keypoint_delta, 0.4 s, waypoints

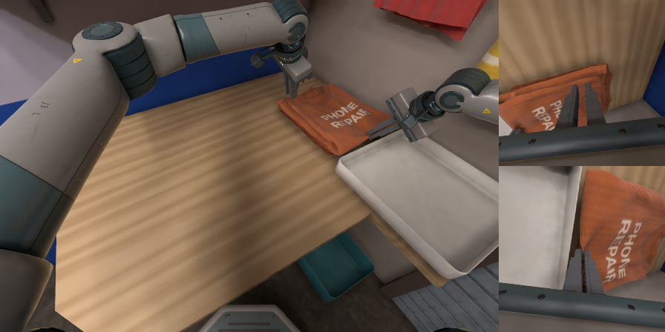R 395 476 529, -17 87 46, -45 -48 75, 4. L 133 387 628, 20 89 40, -49 -26 83, 13. Base. Head 0 50. Camera 1348, 0 77 64, 100 0 0

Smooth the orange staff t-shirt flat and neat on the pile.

R499495503506504492509510486 L503499501496501497496501497 B500500500
